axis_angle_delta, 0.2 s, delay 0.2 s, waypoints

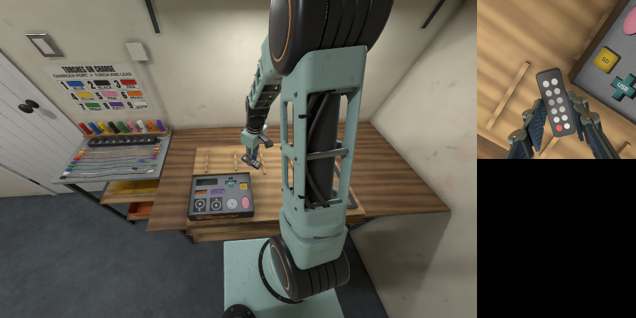R 453 36 149, 1 -1 -100, -74 67 -1, 33. Base. Camera -5 130 724, 62 -4 -78, -7 -100 0

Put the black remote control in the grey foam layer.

position: -2.7 8.8 0.0; rotation: 0.01 0.01 1.00 17.3; gripper: 2.5
base: 0.0 0.0 0.0
